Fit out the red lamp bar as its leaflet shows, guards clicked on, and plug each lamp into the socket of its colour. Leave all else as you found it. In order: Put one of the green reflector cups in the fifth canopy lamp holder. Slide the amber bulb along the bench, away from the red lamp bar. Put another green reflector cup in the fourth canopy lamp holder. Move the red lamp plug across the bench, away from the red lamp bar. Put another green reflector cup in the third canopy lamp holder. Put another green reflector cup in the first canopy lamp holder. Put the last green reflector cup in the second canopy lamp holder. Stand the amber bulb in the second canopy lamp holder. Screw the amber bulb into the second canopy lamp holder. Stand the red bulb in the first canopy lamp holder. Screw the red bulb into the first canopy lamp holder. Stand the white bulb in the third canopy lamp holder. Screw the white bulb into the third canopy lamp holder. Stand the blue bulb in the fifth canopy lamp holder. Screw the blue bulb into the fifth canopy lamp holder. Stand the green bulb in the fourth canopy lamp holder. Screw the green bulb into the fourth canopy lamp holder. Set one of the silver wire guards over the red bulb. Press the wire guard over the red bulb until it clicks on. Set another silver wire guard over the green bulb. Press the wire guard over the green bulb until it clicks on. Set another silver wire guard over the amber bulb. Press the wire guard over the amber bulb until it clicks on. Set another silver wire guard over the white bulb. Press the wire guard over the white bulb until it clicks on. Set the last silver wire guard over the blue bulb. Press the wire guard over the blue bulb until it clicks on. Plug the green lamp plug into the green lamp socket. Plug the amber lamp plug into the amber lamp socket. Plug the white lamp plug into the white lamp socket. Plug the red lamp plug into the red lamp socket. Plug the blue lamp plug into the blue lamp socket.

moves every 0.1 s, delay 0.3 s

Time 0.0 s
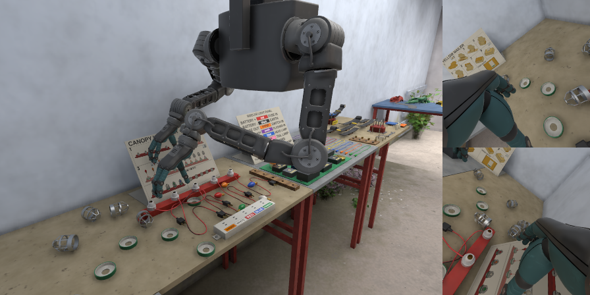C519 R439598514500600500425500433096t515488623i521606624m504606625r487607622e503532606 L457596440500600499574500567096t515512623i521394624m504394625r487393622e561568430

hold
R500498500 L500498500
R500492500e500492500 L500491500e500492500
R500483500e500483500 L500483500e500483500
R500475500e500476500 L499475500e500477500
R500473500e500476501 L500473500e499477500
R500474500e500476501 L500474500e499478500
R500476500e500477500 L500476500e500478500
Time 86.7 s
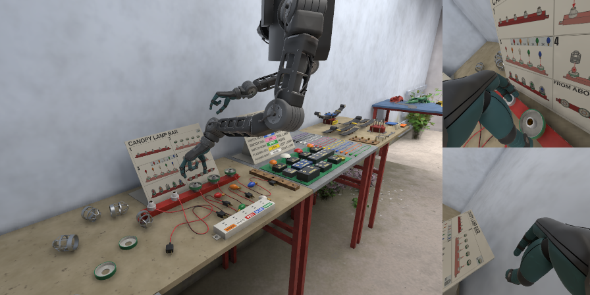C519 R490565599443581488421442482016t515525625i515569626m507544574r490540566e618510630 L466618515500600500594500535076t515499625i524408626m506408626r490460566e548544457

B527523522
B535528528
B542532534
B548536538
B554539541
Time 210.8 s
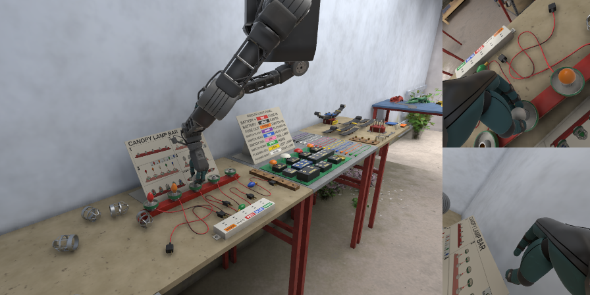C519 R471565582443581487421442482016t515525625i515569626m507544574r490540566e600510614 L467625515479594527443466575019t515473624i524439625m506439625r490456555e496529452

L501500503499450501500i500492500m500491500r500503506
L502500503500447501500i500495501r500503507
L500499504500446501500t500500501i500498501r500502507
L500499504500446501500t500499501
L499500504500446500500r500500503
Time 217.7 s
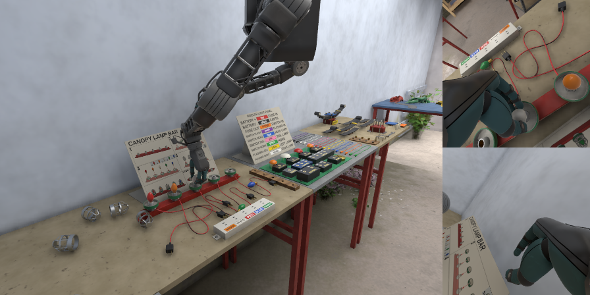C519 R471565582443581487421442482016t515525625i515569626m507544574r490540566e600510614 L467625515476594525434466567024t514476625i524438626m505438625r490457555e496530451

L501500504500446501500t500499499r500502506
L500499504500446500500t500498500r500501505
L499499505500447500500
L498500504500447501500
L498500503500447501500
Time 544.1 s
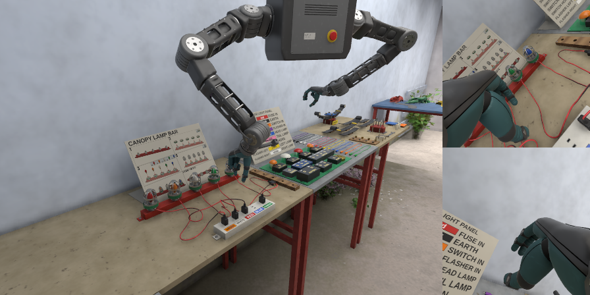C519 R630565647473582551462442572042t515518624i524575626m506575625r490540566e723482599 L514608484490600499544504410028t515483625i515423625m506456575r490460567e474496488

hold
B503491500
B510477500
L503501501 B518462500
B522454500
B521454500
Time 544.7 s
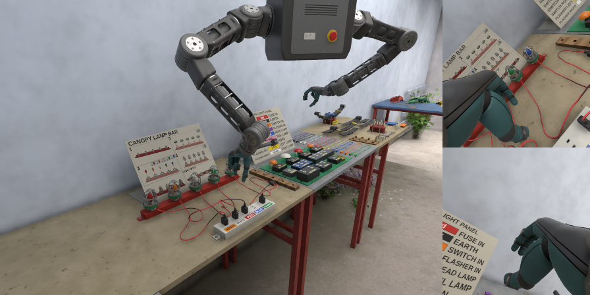C519 R630565647473582551462442572042t515518624i524575626m506575625r490540566e724482600 L514608484491600499544503410028t515483625i515423625m506456575r490460567e475495488

B517462500
B510477500
hold
hold
hold
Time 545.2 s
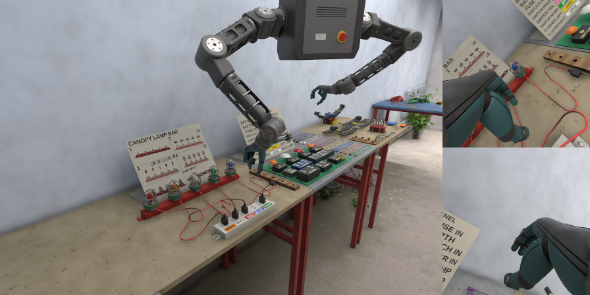C519 R647565662473582551462442572042t515518624i524575626m506575625r490540566e740482615 L532608499491600499544503410028t515483625i515423625m506456575r490460567e491495503

hold
R501500500
hold
hold
hold
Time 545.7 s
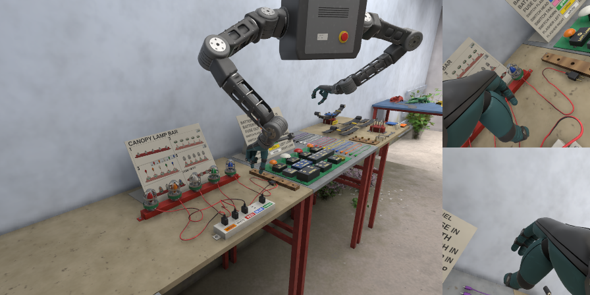C519 R649565663473582551462442572042t515518624i524575626m506575625r490540566e742482616 L533608500491600499544503410028t515483625i515423625m506456575r490460567e493495505

L501501503500502499500t500495500i500504500m500500499r500500499
L502502506501506497500t501479496i502520496m500500497r500500497
L504505512502511494500t500492499i501507499m500500499r500500499
L506507517503515491500t502475493i503523493m500500498r500500498
L508509524503520489500t499509502i498491502m500500502r500500502
L509510528502524486500i498491502
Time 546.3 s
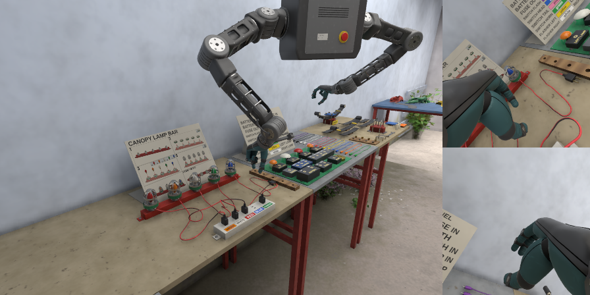C519 R649565663473582551462442572042t515518624i524575626m506575625r490540566e742482616 L534609502494600501539503408012t516472623i516434624m506456573r490460565e492495505

L510512532501527484500i498485504
L511513533499528483500
L512514534498529483500
L511515534496529483500
L510517532495528484500
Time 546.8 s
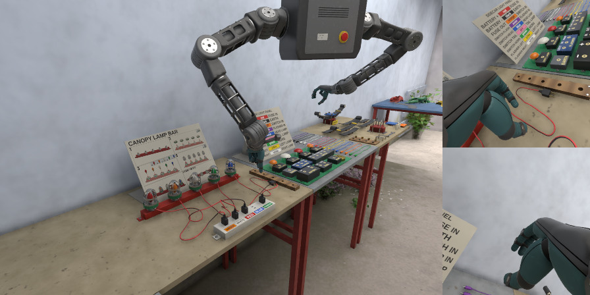C519 R649565663473582551462442572042t515518624i524575626m506575625r490540566e742482616 L539614515516599502502502400020t515477625i515429625m506456574r490460566e485495513

L510519530494527485500
L509521528493525487500
L507521527493524489500
L506520523493521491500
L505518519493518493500
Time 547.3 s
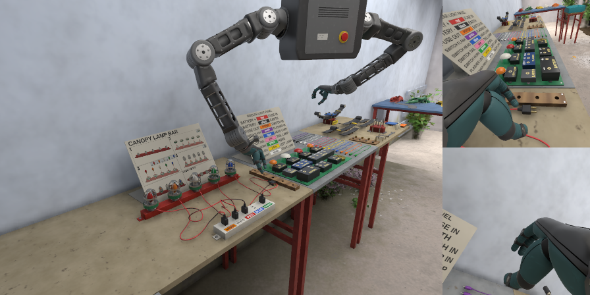C519 R649565663473582551462442572042t515518624i524575626m506575625r490540566e742482616 L545622530538591481455501411022t515479625i515428626m506456574r490460566e479497525

L504513514494513495500
L503508509496509496500
L501504504
hold
hold
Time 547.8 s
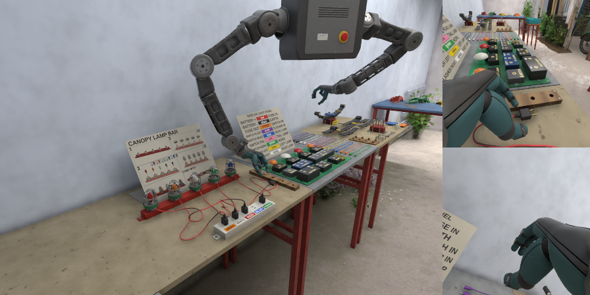C519 R649565664473582551462442572042t515518624i524575626m506575625r490540566e742482616 L547630540540583460430499429022t515479625i515428626m506456574r490460566e478508543

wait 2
L503503498
L507508495
L512514492
L513517491
L511516492
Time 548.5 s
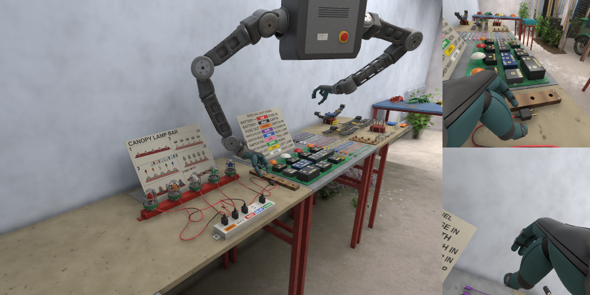C519 R649565663473582551462442572042t515518624i524575626m506575625r490540566e742482616 L548631540540582458428500430022t515479625i515428626m506456574r490460566e479510546

L506513495
L502509499
L501506500
L500503500
hold
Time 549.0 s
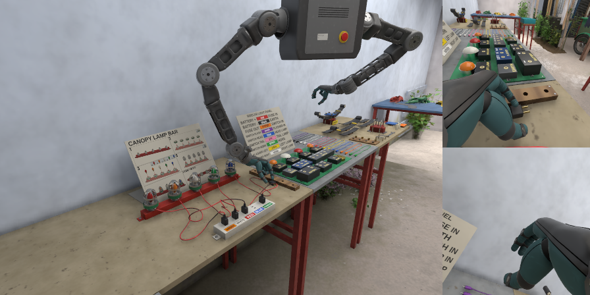C519 R649565663473582551462442572042t515518624i524575626m506575625r490540566e742482616 L553638536540581458428500430022t515479625i515428626m506456574r490460566e485517545

Li499499500
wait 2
L498502498
L496502496
L493502494i498498500
L491502492
L489502490i499502500
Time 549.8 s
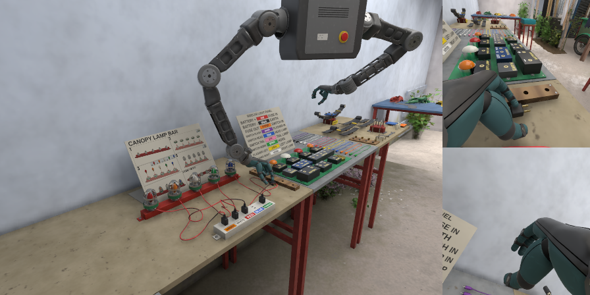C519 R649565663473582551462442572042t515518624i524575626m506575625r490540566e742482616 L553640536541581459429501430021t515479625i516428625m506456574r490460566e486518545

L488502490i499505500
L489502491i499507500
L492502493i499508500
L494500495499501502500i500510499
L498497498
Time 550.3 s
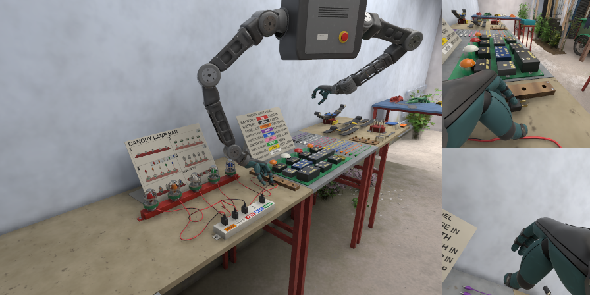C519 R649565663473582551462442572042t515518624i524575626m506575625r490540566e742482616 L550639533541581459429501430025t515479625i515422626m506456574r490460566e485517544

L500491504i501500500
L499488508
L499488515i500497500
L500490520
L500493518501501500500
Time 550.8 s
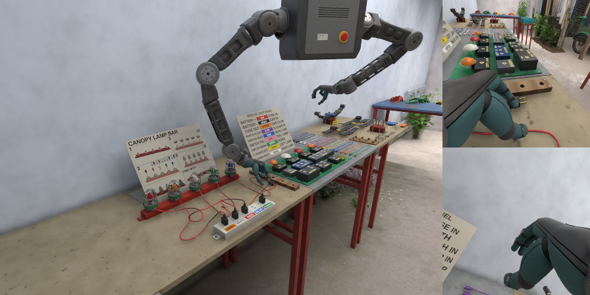C519 R649565663473582551462442572042t515518624i524575626m506575625r490540566e742482616 L548638532540582458428500431020t515479625i515430625m506457574r490460566e484515543

L500495512
L500497506
hold
hold
hold
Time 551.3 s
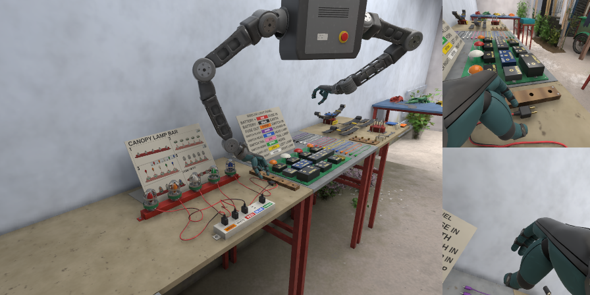C519 R649565663473582551462442572042t515518624i524575626m506575625r490540566e742482616 L548634539539582458427500431022t515479625i515428625m506456574r490460566e480512546

L504503499
L508505497
L513509495
L515511493
L513512494
L509511496
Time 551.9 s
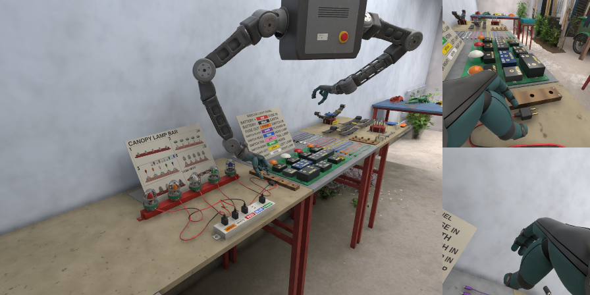C519 R649565663473582551462442572042t515518624i524575626m506575625r490540566e742482616 L549634540539582458427500431022t515479625i515428625m506456574r490460566e481512546

L503509500
L501506500
hold
hold
L499500499
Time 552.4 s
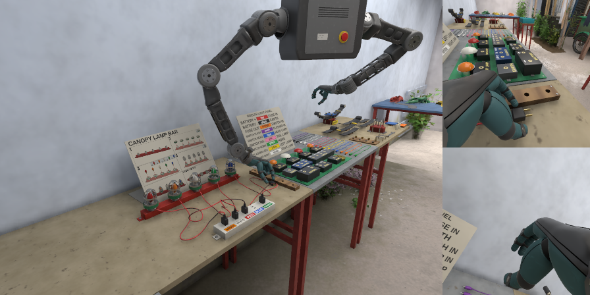C519 R649565663473582551462442572042t515518624i524575626m506575625r490540566e742482616 L554639538539582459427500431022t515479625i515428625m506456574r490460566e485518546

L497500497
L495500495
L493500493i500501500
L492500493
L492501494
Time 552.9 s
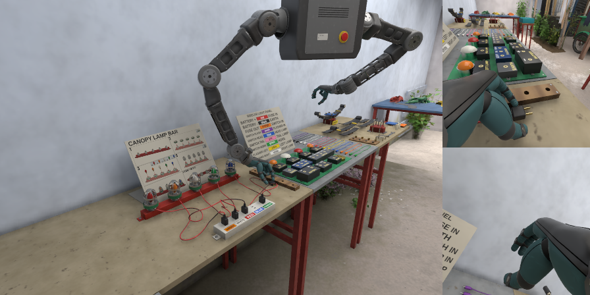C519 R649565663473582551462442572042t515518624i524575626m506575625r490540566e742482616 L554640537539582459427500431022t515479625i515427625m506456574r490460566e486518546

L493501495i500501500
L495500496
Li500502500
hold
Li500502500
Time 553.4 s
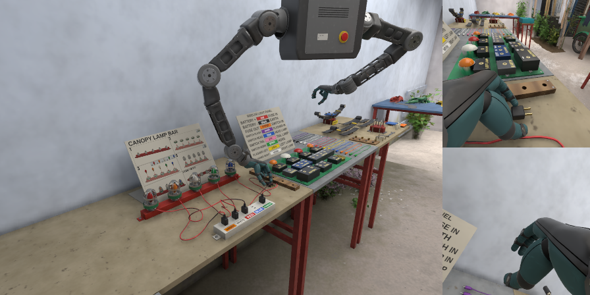C519 R649565663473582551462442572042t515518624i524575626m506575625r490540566e742482616 L550640534540582459427500431022t515479625i515427626m506456574r490460566e485518544

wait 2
L501501501500502501500
L502501503500505501500
L504501506501509501500
L504501507501511501500i499501500
L504504505501509501500
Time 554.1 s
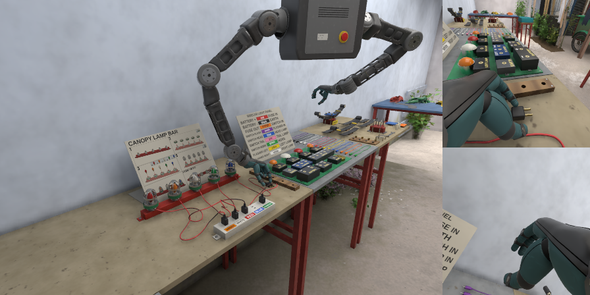C519 R649565663473582551462442572042t515518624i524575626m506575625r490540566e742482616 L550640534538582458426500433021t515479625i515428626m506456574r490460566e485517544

L502507503500506501500
L501508501500503500500
L499507499i499501499
hold
Li500500499
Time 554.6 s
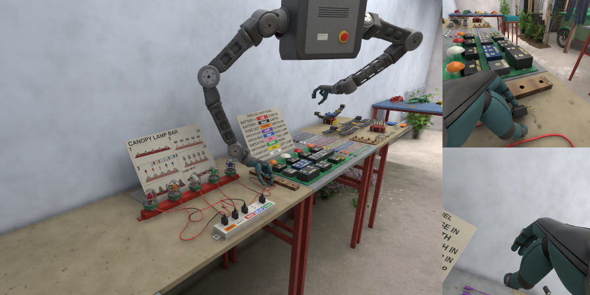C519 R649565663473582551462442572042t515518624i524575626m506575625r490540566e742482616 L552642536531583454418500443022t515479625i515428626m506456574r490460566e485519551

Li500499501
hold
hold
hold
L498500500t500489500i500508500
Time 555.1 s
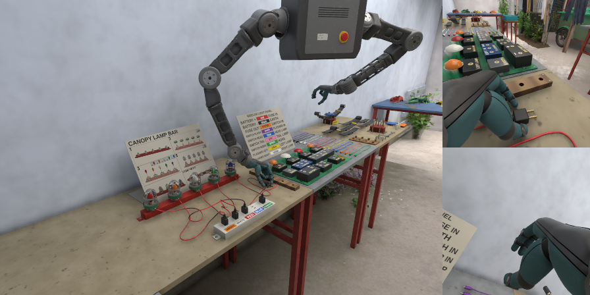C519 R649565663473582551462442572042t515518624i524575626m506575625r490540566e742482616 L551643536531583454417500444022t515479625i515428625m506456574r490460566e487520551

L496500500
Lt500494499i500508499
Lt500498499i500505499
Lt501493498i502510498m500500499r500500499
Lt502484495i503516495m500500497r500500497
Lt502479493i503520493
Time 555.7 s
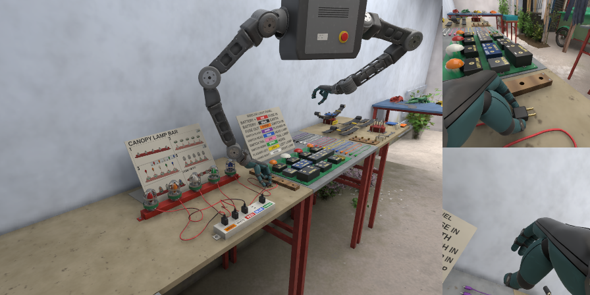C519 R649565663473582551462442572042t515518624i524575626m506575625r490540566e742482616 L550643536531583454417500444011t515471625i515434626m506456574r490460566e486520551

Lm500500497r500500497
Lm500500497r500500497
L500499500m500500497r500500497
L500496500m500500497r500500497
L499492500501499501500
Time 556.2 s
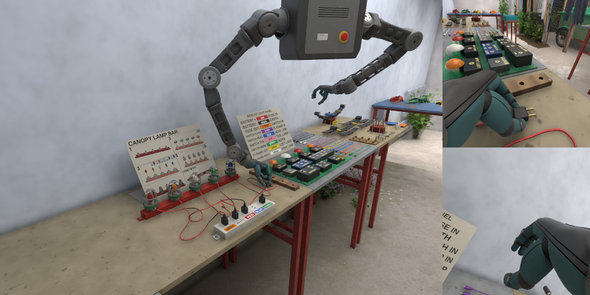C519 R649565663473582551462442572042t515518624i524575626m506575625r490540566e742482616 L550643536531583454417500444008t515469624i515436625m506456571r490459563e486520551

L498487500501498501500m500500497r500499497
L497481497503495502500
L494477494507492505500
L491476489510488508500m500500497r500499498
L488479489511487509500e494470452
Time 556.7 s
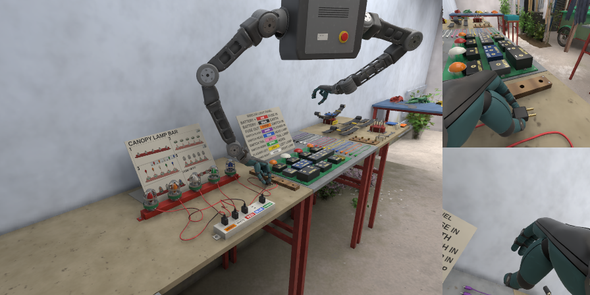C519 R649565663473582551462442572042t515518624i524575626m506575625r490540566e742482616 L550639536531584455418499442008t515469624i515436625m506456567r490459559e484517550

L487483490511486510500e499473457
L487485490511485511500m500499499r500499499e503476462
L487486486511484512500e505478466
L485487485511483514500e506482471
L483489484511481516500e508487474
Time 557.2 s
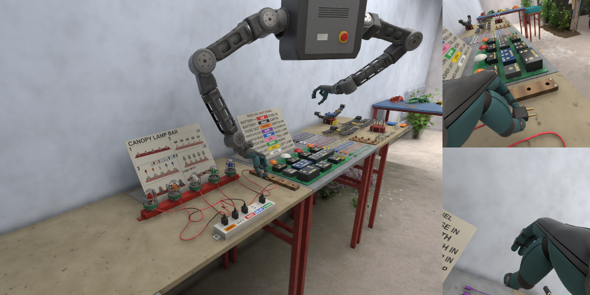C519 R649565664473582551462442572042t515518624i524575626m506575625r490540566e742482616 L545629532525594476433499426008t515469624i515436625m506456563r490458556e480504530

L480490479511477519500e512492475
L478492474510474522500
L477495471508473524500
L477497471506473525500
L477497472504473525500e526512478
